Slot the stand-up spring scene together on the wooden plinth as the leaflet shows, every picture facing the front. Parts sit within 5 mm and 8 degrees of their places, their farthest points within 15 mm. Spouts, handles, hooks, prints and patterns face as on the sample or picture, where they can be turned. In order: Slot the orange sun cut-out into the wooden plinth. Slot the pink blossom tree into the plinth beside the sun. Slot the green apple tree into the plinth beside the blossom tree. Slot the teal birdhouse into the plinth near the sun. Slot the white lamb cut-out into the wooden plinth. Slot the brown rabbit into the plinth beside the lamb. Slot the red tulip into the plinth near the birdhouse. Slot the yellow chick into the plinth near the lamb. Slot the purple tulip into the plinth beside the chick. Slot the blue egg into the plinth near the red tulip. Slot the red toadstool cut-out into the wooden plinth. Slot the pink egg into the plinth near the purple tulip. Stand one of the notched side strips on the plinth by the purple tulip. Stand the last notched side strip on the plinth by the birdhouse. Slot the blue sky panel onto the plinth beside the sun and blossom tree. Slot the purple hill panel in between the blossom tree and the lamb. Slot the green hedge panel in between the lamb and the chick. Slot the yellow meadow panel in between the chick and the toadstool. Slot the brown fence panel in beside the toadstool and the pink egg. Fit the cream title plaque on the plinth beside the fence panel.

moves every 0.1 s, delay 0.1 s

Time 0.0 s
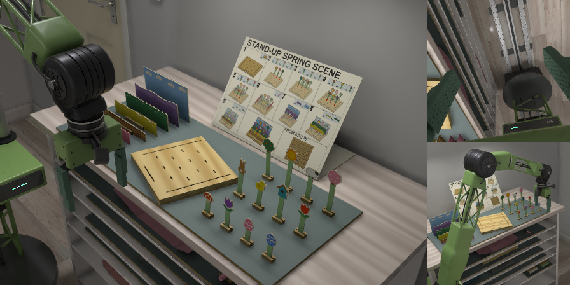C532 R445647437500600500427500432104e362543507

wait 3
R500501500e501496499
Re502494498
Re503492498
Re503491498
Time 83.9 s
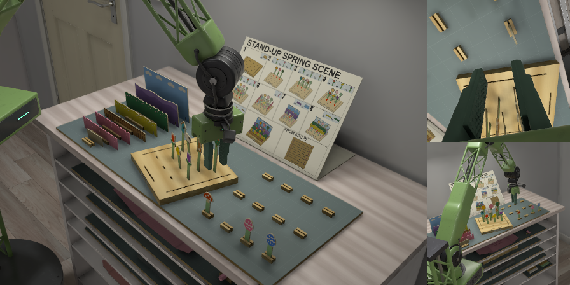C532 R504669487497600498416497446030e429521516

R533506454501493498500
R532507454501493498500
R532508454500493499500
R533510455500493499500
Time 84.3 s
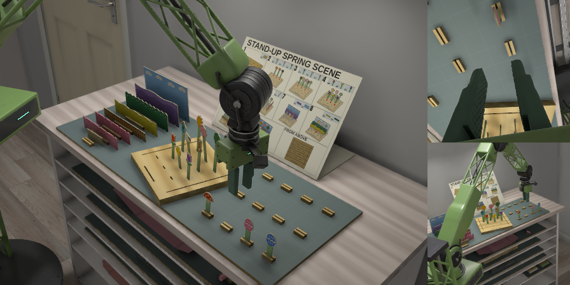C532 R519672465498600500423499436030e438536501

R531512456500494498500
R528514460500496498500
R520515471500498499500
R512515484
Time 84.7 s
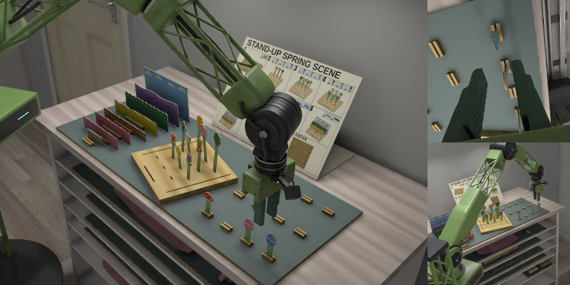C532 R530678448500600501427500431030e444550490

R505508494
hold
R500500500
hold
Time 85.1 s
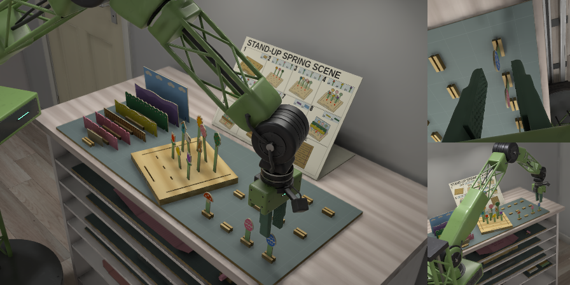C532 R532680446500600500428500431030e446553489

R500501500
R500505500
R500512500
R500522500
R500528500
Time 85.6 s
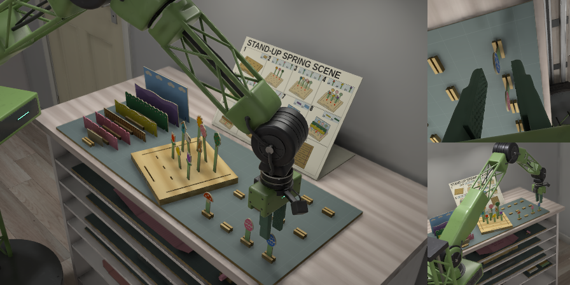C532 R532684446500600500428500431030e447555488

R500525500
R500517500
R500507500
hold
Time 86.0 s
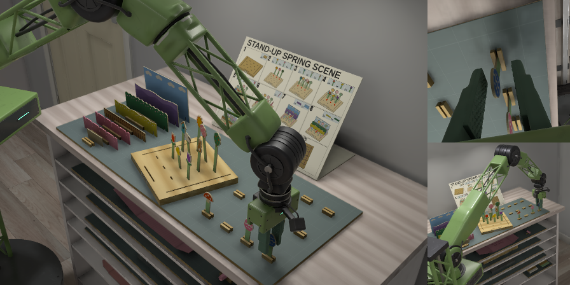C532 R532693446500600500428500431030e449560487

hold
R500499500500500500470
hold
hold
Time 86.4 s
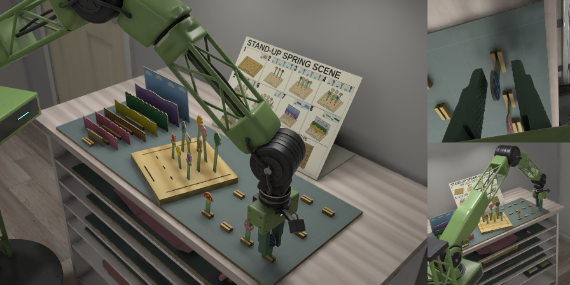C532 R532693446500600500428500431024e449560487

hold
hold
hold
hold
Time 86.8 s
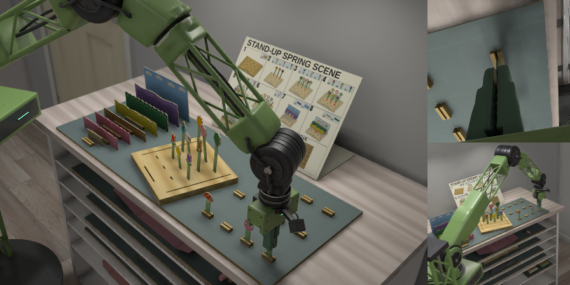C532 R532693446500600500428500431002e449560487

hold
hold
hold
R500491500
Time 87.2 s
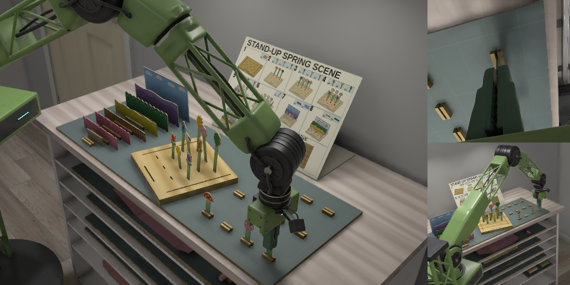C532 R532693446500600500428500431002e449560487

R500480501
R497465504
R493457508
R486457518
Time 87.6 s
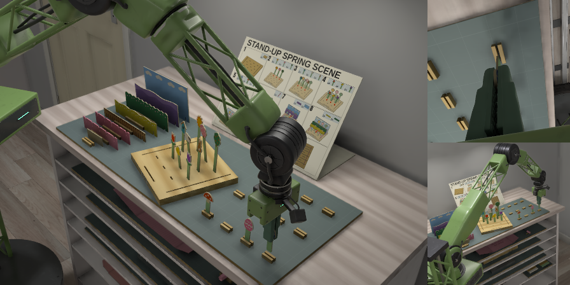C532 R531682447500600500428500431002e445551490

R479462527500501501500
R474470534500503501500
R471477537500504500500
R469483539500504500500
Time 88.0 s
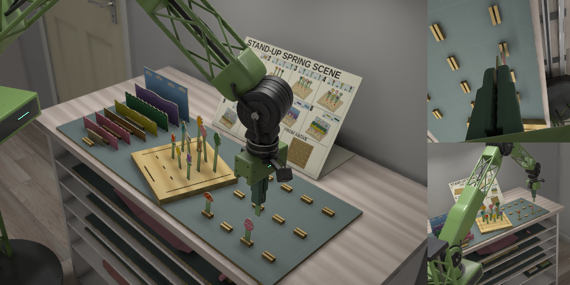C532 R522667459500600500426500433002e435534500

R468487541501504501500
R467491541501505501500
R467493541500505500500
R467494542500505500500
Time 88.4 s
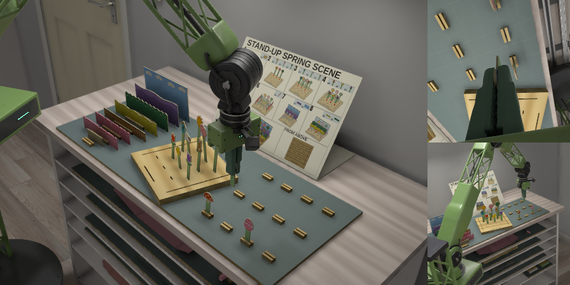C532 R508662477500600500421500438002e426521511

R467497542501505501500
R467499542501505501500
R467499542500505501500
R467500542500504500500
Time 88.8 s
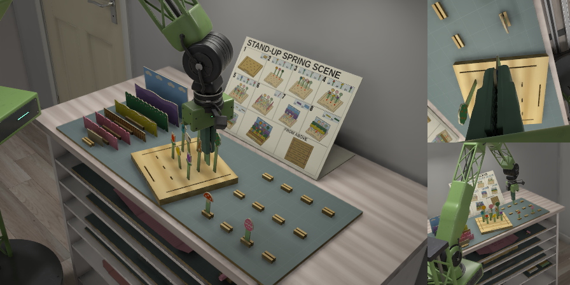C532 R494661496500600500417500445002e419511522

R467503541501504500500
R467505541501505500500
R467507542500505501500
R468510541500505501500
